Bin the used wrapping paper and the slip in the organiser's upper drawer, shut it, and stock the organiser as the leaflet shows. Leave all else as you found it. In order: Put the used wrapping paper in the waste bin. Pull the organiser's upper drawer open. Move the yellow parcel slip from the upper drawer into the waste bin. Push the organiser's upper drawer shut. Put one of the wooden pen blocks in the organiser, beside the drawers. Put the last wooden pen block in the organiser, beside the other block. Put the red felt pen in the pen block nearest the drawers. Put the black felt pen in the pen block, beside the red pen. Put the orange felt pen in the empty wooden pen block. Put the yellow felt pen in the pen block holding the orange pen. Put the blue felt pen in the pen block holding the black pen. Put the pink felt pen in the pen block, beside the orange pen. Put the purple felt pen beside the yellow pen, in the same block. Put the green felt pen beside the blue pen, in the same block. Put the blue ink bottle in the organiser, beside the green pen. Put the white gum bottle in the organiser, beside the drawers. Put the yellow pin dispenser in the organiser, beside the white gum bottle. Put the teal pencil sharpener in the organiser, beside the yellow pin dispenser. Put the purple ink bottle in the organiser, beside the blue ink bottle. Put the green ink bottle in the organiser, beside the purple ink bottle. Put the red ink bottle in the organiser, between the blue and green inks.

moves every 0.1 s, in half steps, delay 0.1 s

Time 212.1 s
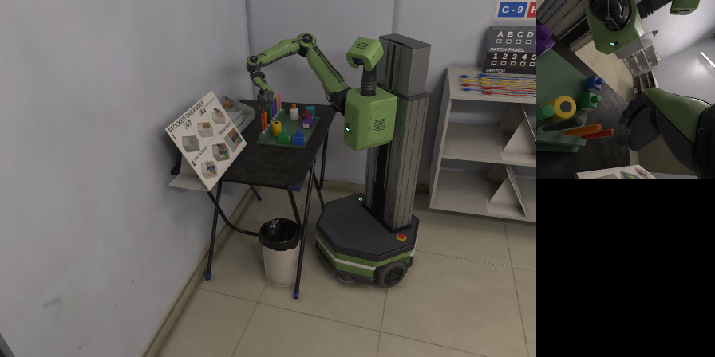C532 R481690708473586457575490434020t515529625i523564626m506564625r490541566e537637772

R497536498500494500500
R498536499500494500500
R500532500500494500500e482508497
R500526500501494498500
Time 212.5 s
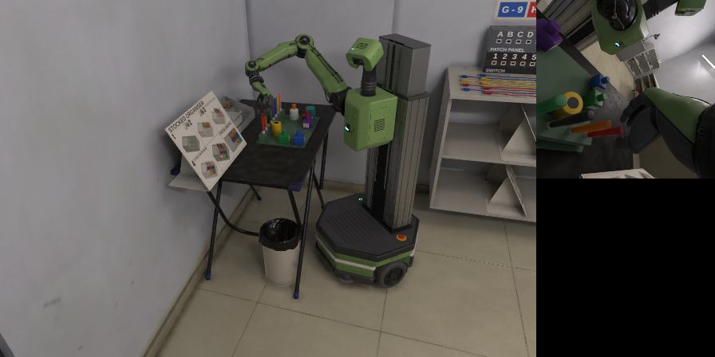C532 R481696708475586456577490437029t515525625i523569626m506569625r490541566e534639771

R498514499500496500500
hold
hold
hold
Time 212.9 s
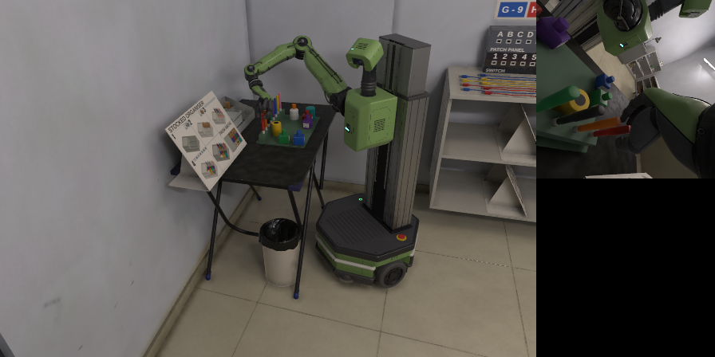C532 R480700708476586455579490439030t515524625i524569626m506569625r490541566e532640771

R500500500
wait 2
Rt500507500i500494500m500495500
hold
Rt500507500i500494500m500495500
Rt500506500i500494500m500495500
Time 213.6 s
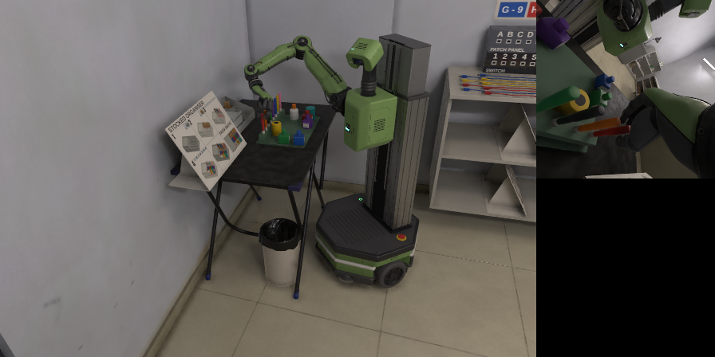C532 R480700708476586455579490439021t515529625i524565626m506565625r490541566e532640771

Rt500505500i500494500m500495500
Rt500506500i500494500m500495500
Rt500501500i500498500m500495500
Ri500499499m500495500
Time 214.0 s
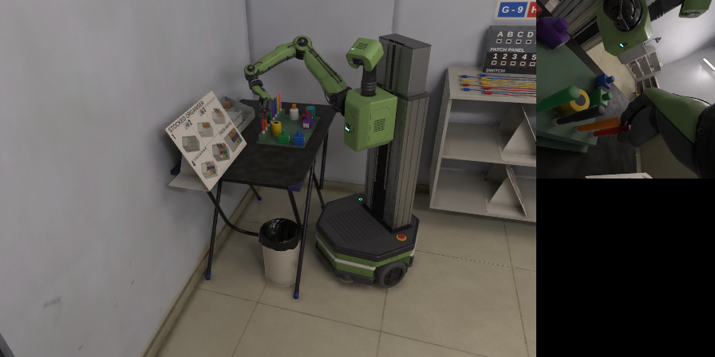C532 R480700708476586455579490439010t515535625i524559626m506559626r490541566e532640771

Rt500503499i500497499m500499500
Rt501510498i499495499m500499499
Rt501512497i499494499m500498498r500500497
Ri499494498m500497498
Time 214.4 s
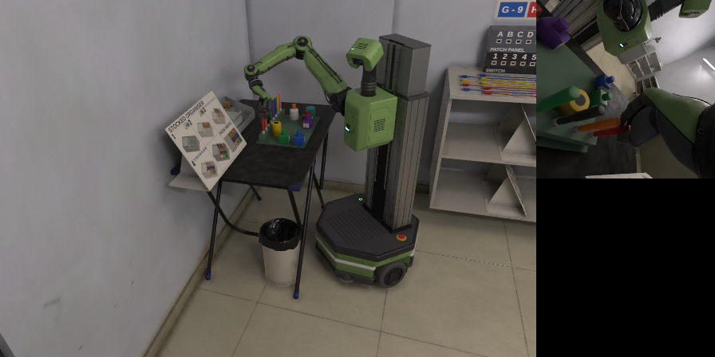C532 R480700708476586455579490439008t515535625i524558626m506557626r490541566e532640771

R500494500i499493498m500496498r500500497
R502482501500504500500r500500497
R503468500500508500500
R503460500500512500500r500500497
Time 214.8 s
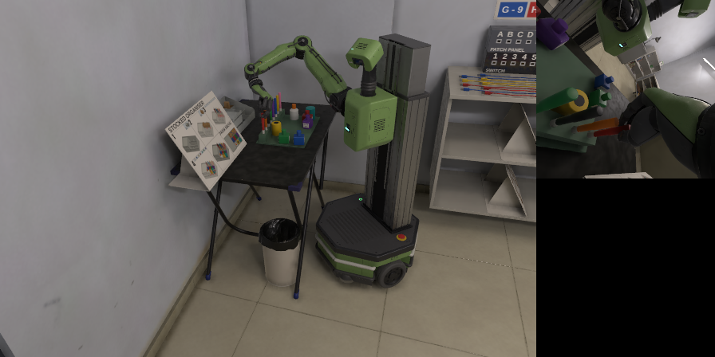C532 R480698708476586455578490439007t515536625i525558626m506557625r490541562e533640771

R503460500500512500500r500500497
R501464498500510500500t502511497
R500474500500508500500i498493497m500496498r500501498
R500488500
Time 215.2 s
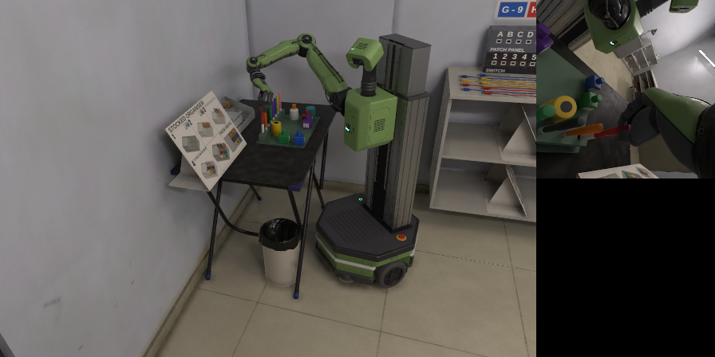C532 R481690708473586457573490432006t514536625i525558626m506557625r490541558e537638772

Ri498492497r500501499
Rr499501499
hold
hold
R496480502500504503500t503515495i498490497m500494498
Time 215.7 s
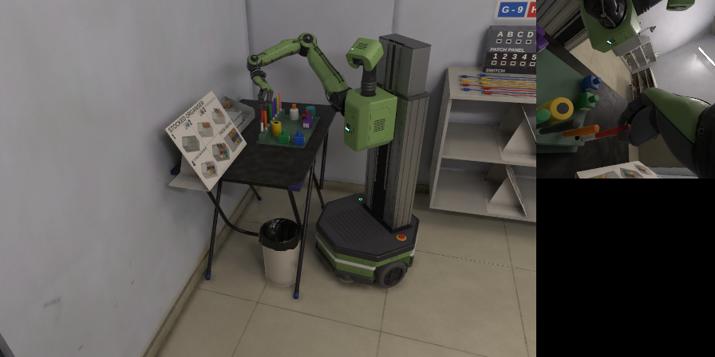C532 R481689708472586458572490431006t514536625i525558626m506557625r489542556e538637773

R489458509502510504500t503519493i497488496m499493497
R479438519502520504500
R466430527503528502500
R454434534503534500500t504518493i497487495r500501499
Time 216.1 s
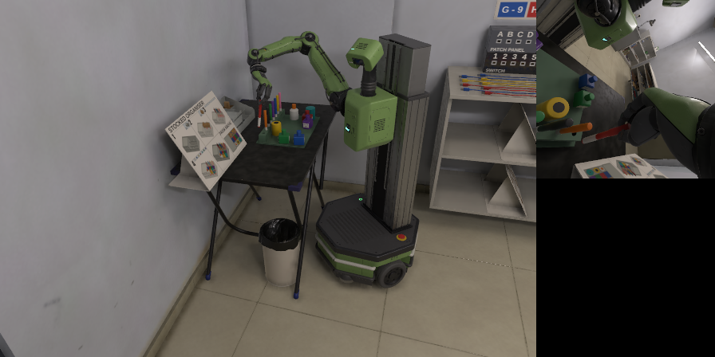C532 R478681710467586461567492426004t514538625i525558626m506556625r489542556e540635772

R447444536501536498500
R442456537500536497500
R438466539499536494500t504518493i497486495m500493497
R437472541499538494500t504518493i496485494
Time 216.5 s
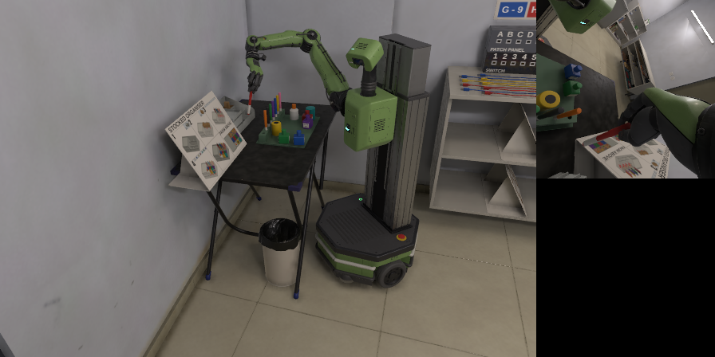C532 R468669718459587471546492412004t514538624i525559626m505555625r489543555e541632770

R437476541499538494500t504519493
R437482544499536494500i496484494
R436486545499536494500
R436492545499536494500
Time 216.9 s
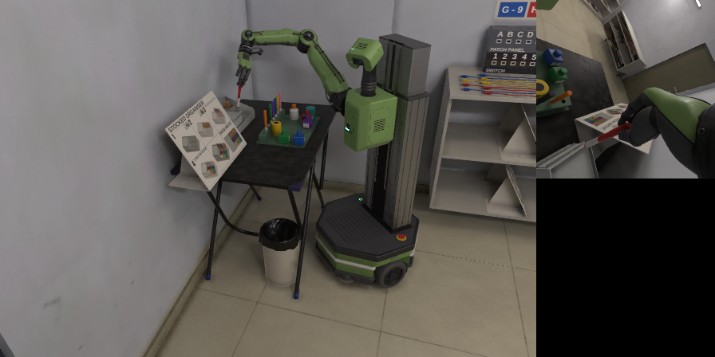C532 R455664728457588482520490403003t514539624i524559626m505554624r489543555e537632767

R438496547499538494500
R438500549499538494500
R439504552498538496500
R440510553498536496500
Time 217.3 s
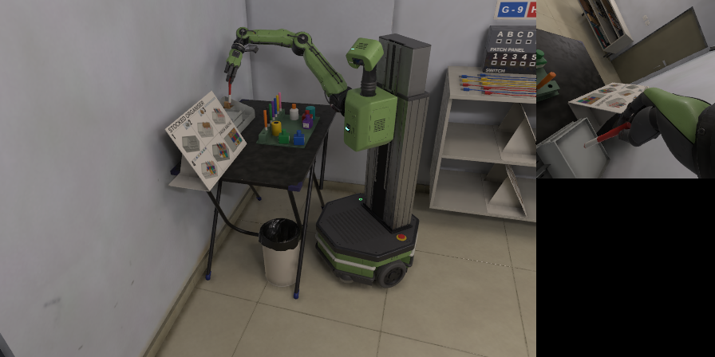C532 R442664739458590492493488401003t514539624i525558626m505554624r489543555e531634764

R442516554498536496500
R445520554501536496500t505519492i496484493m500495497
R451522551501532496500
R464524541500524497500
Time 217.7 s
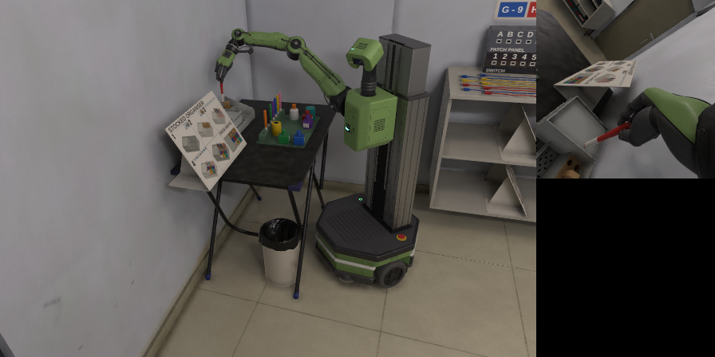C532 R430667751460592502467487407003t514539624i525558626m505554624r489543555e523639761

R475522529498518499500
R487514515
R494504505
R497498500502500501500
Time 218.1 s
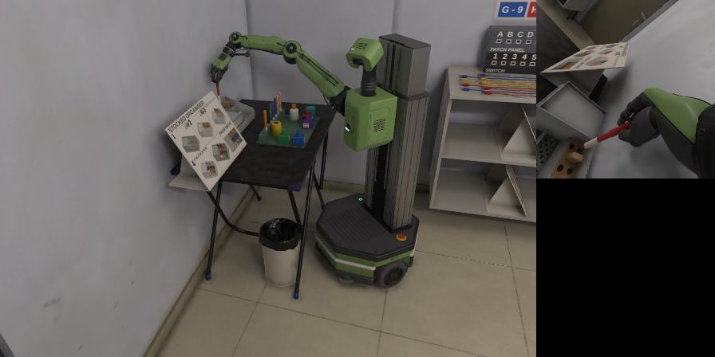C532 R425672757463593506454487412002t514539624i525558626m505554624r489543555e519642760

R498498499
Rt506519493i495483493m500496498
hold
hold
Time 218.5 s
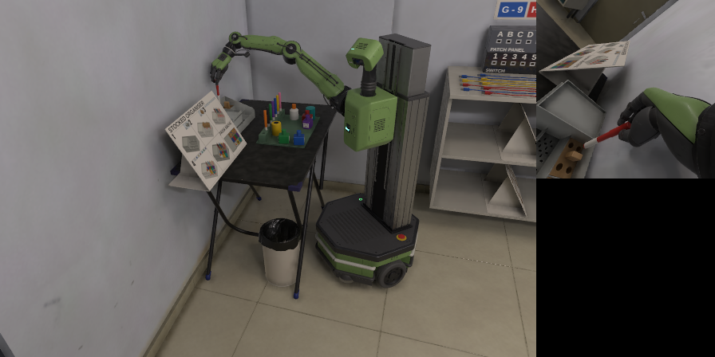C532 R425672757462592507454488412003t514539624i525558626m505554624r489543555e519642760

Ri497484494
hold
R500498503i496482493
hold
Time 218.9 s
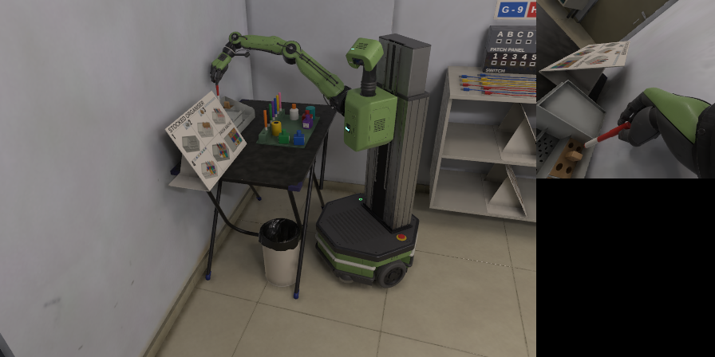C532 R425672757462592507454488412003t515539624i525559626m505554624r489543555e519642760

hold
hold
R500502500496504499500
R500504500492506497500
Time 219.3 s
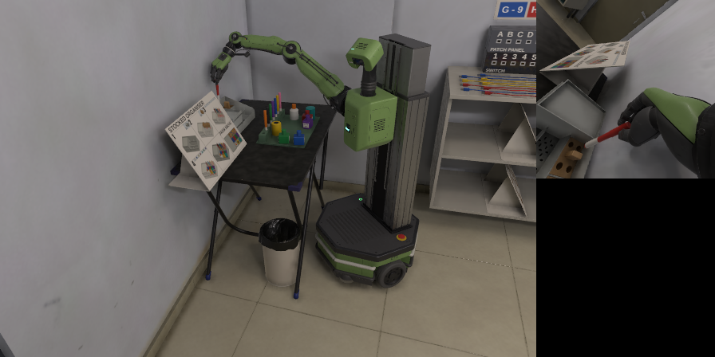C532 R425671758462592507454488412003t515539624i525559626m505554624r489543555e519642760

R500504503492508497500
R500502503491508499500
R500502503491508499500
R500502503491506499500i495481492
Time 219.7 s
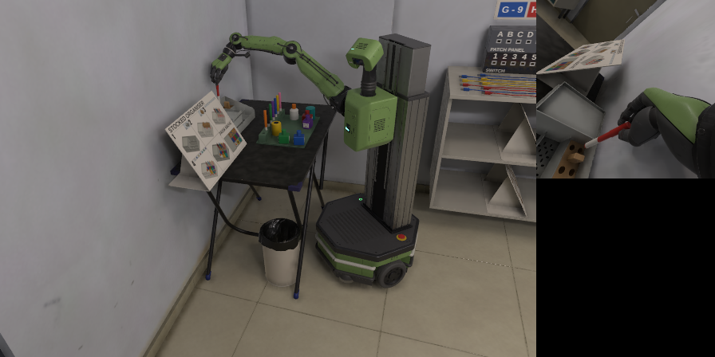C532 R425672758464593503449483415003t515539624i525559626m505554624r489543555e520643762

R499510502494504498500
R500522500494502498500t506519493i496483493
R500538500497498498500m501498499
R500546500500496500500
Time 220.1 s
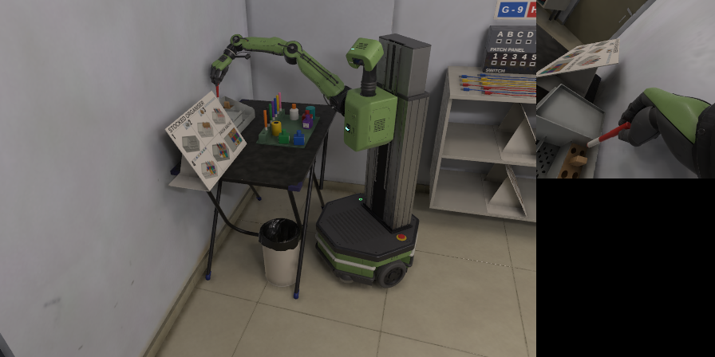C532 R425675758465594500446480418003t515539624i523560626m505553624r489543555e521644764

R500548500500496500500
R500540500500496500500
R500524500t503518493
hold
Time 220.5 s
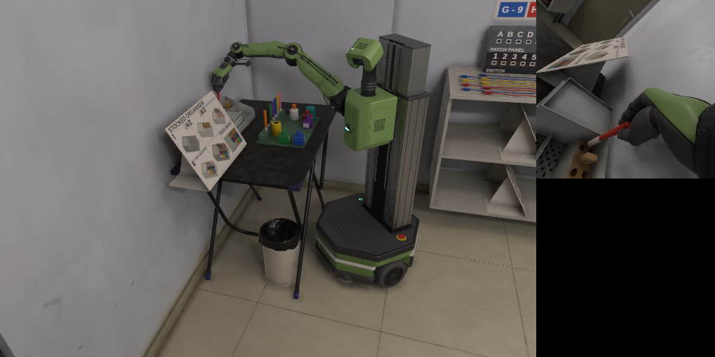C532 R425684759465594499448480417003t517539624i523561627m506553624r489543555e521647767

hold
hold
hold
R500498500501500498500t502518493m500499500
R500496500501502496500
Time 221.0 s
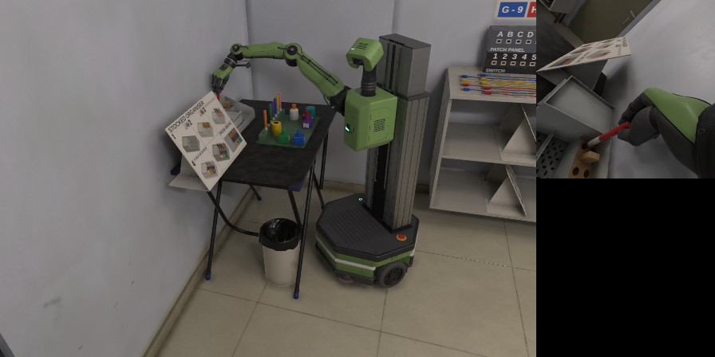C532 R425685759465594499449480417003t516539624i523561627m506553624r489543555e521647767

R500496500502502494500t502515495i498483494m500501501
R498496499502502494500t501512496i499485495m500502501
R498498499502502494500i498483494
R500498497502502494500m500500499
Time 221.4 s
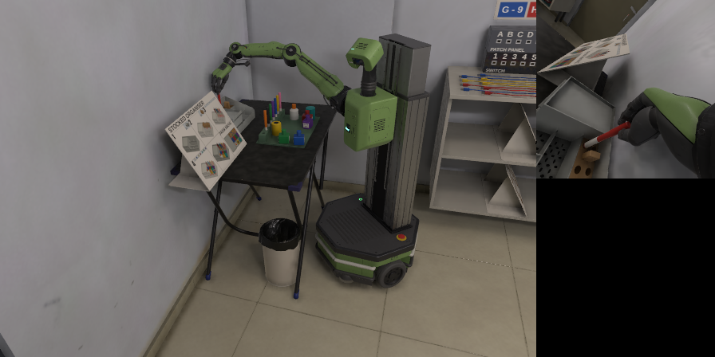C532 R425685759469595500447483417003t515539624i525559627m506556625r489543555e520647765

Rt504512496m500498499
hold
Rt506513496i495485494m500496499
hold
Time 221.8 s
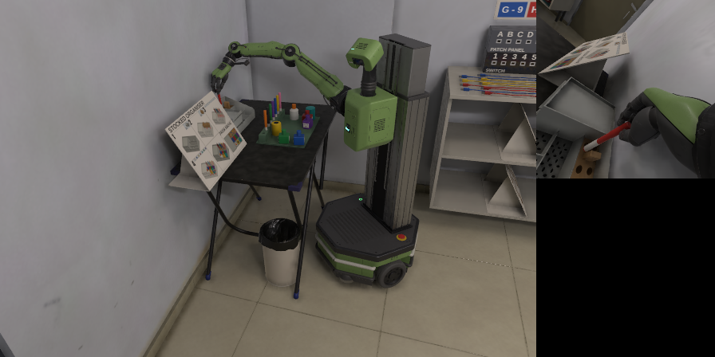C532 R425684758471596501446485417003t513539624i526558626m506556625r489543555e519647764

Rt506514495
Rt506515495m500498499
Rt506516494i496484493
Ri496483493
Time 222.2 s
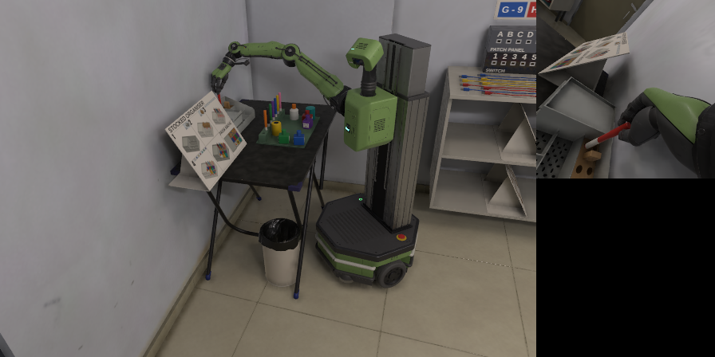C532 R425684758471596501446485417003t514538625i524558626m506555625r489543555e519647764

Rt506517494
R502498501499500502500i497483493
R502498501498500503500
R503500500495498507500t506518493i496482492m500497498
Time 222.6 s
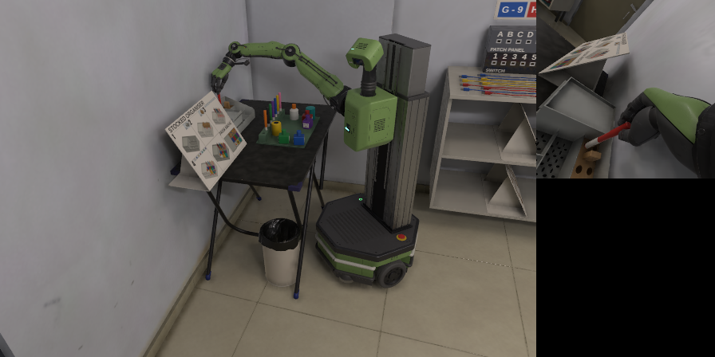C532 R425684759470596501446484417003t514538624i525558626m506555625r489543555e519647764

R501500498495498507500
hold
R500498500
hold
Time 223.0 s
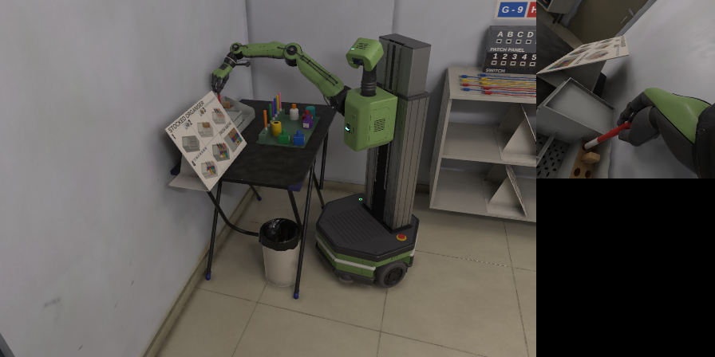C532 R425684758467595498447480417003t514539624i526558626m506555625r489543555e521647766

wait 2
R500500500500500503500
hold
R500502500500498503500t507518493i494482492
hold
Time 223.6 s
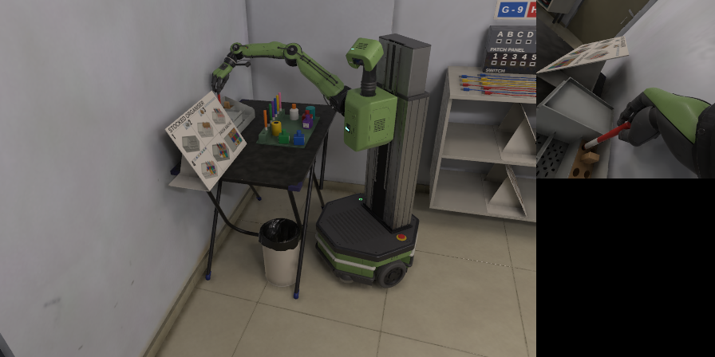C532 R425684759466594498448480417003t514539624i526558626m506555625r489543555e521647767

R501504498499498502500i496483493
R501504498t507519493i498483493m501499500
R500508500499500502500
R500510500
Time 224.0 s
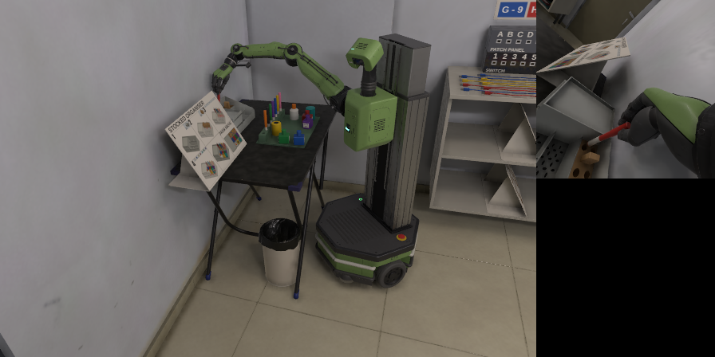C532 R425685758465594498449479417003t516538624i524559626m506554624r489543555e522647767

R500512500t504518493i497482493
R500510500500498500500
hold
R500506500
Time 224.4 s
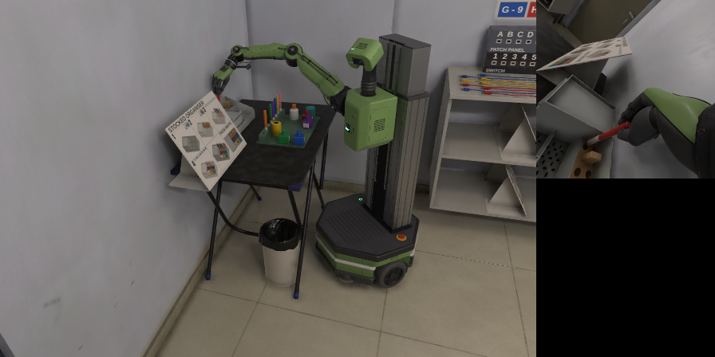C532 R425687758464593497449478417003t516539624i524560626m506554625r489543555e522648768

hold
hold
hold
R498498499t503517494i497481493
R498490499
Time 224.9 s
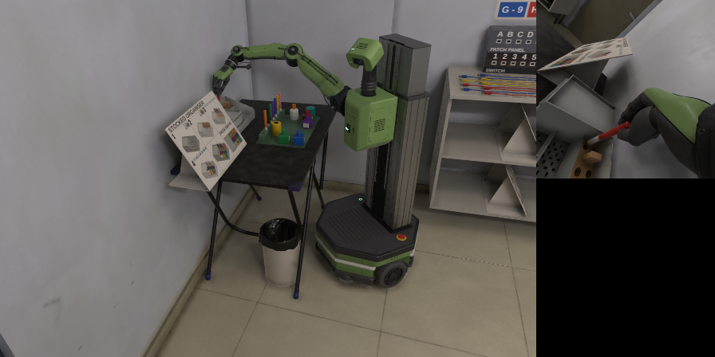C532 R425687758464593497449478417003t516539624i524560626m506554625r489543555e522648768

R500484500500502500500i495479491e498492496
R500482500
R501490498t505518493i495481492
Ri497482493
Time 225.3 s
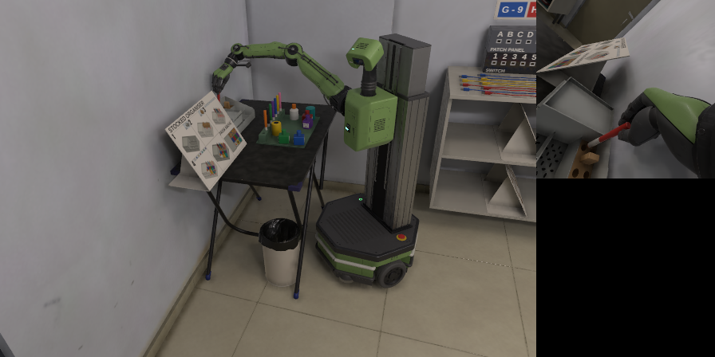C532 R425684758465593497449478417003t515538625i523559626m506554625r489543555e522647768

hold
hold
R500500500
hold
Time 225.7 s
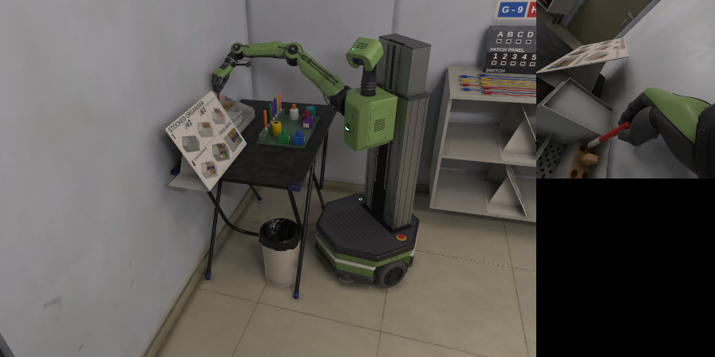C532 R425684758465593497449478417003t515539624i524559627m506554625r489543555e522647767

hold
R500500500502502497500
R500502500502502494500
R500502500502502494500
R500502500502502494500
R500500500502504494500
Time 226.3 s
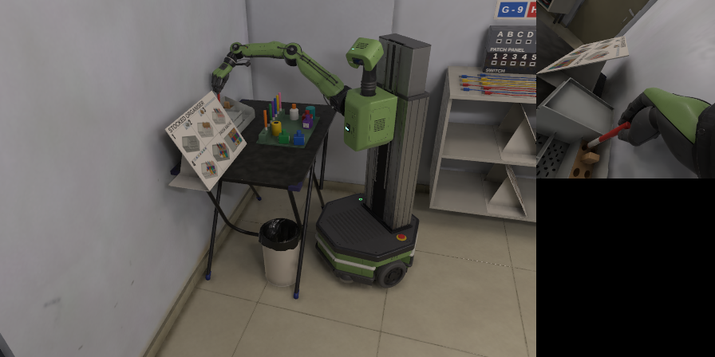C532 R425684758468595499447481417003t515539624i524559627m506554625r489543555e521647766

R500502500502504494500
R500502500501502496500
hold
R501498498
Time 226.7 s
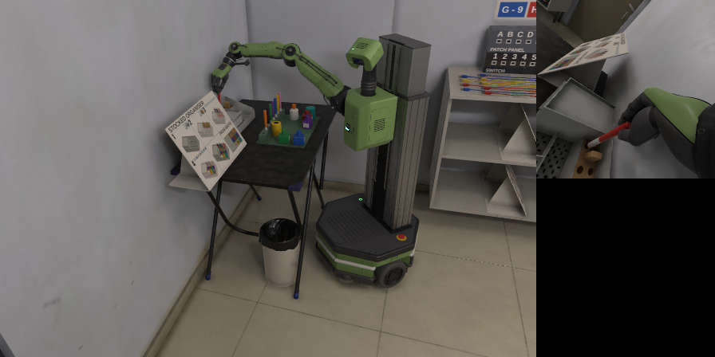C532 R425685759471596500445484418003t515539624i524559627m506554625r489543555e519647764

hold
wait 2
R500502500t504517494i497482493
R500506500
R501510498
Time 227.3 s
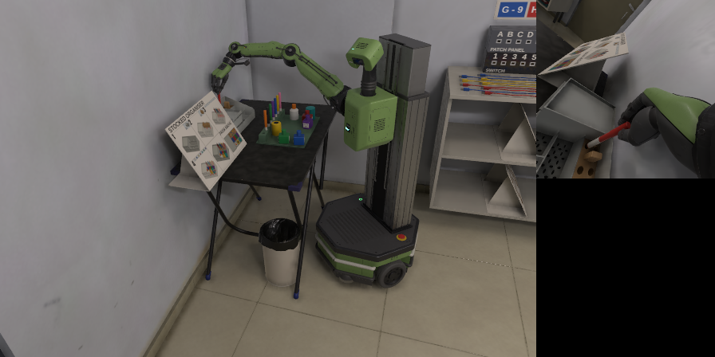C532 R425685758472596500445484418003t515539624i524559626m506554625r489543555e519647764

R501510498i496481492
R500510500499500502500
R500510500
hold
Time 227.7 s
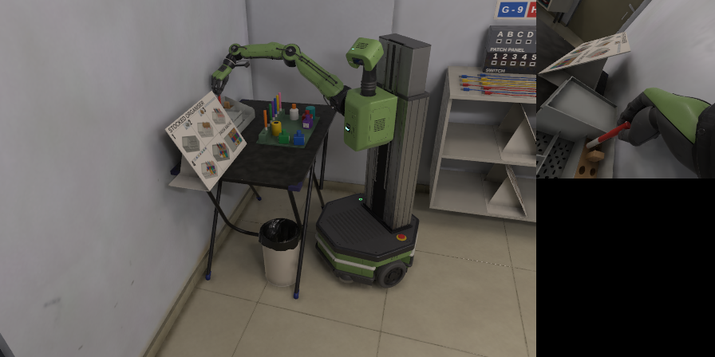C532 R425687758471596499445483418003t514538624i525558626m507555625r489543555e519647765

hold
R500506500
R500506500
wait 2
R500498500
R500490500
R500484500
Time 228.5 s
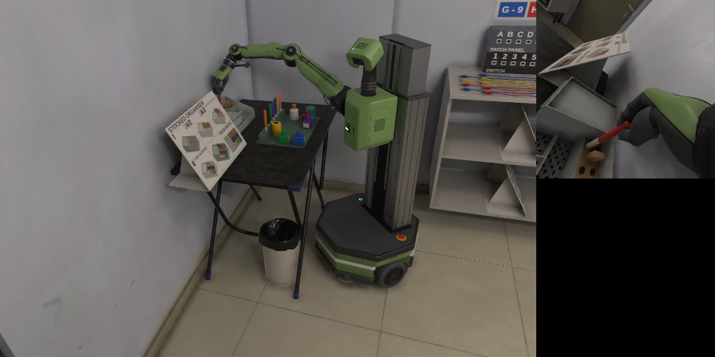C532 R425686758471596499445483418003t514538624i525558626m507555625r489543555e520647765

R501482498t506518493
R501488498
hold
hold
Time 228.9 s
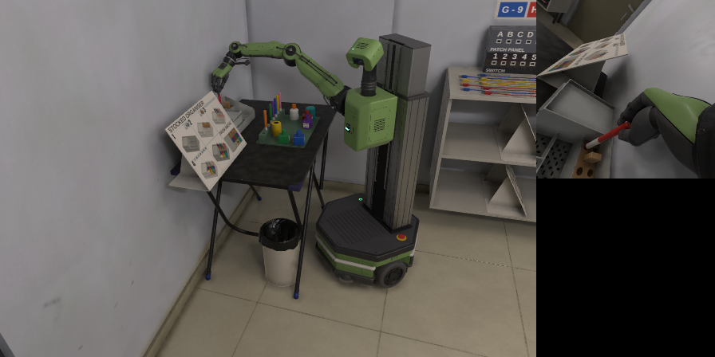C532 R425684758471596499445483418003t515539624i525558626m507555625r489543555e520646764

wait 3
R499502502499500502500
R499504502498500503500
R500502500498500503500
hold
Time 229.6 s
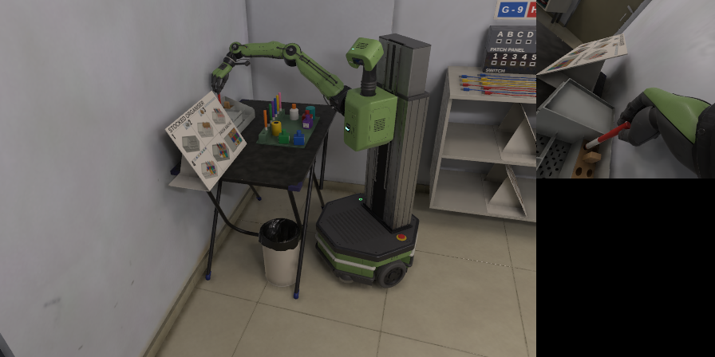C532 R425684759469595499445481419003t515539624i525558626m507555625r489543555e520647765

R498500499
hold
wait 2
R500502500499500502500t507517493
R498506499
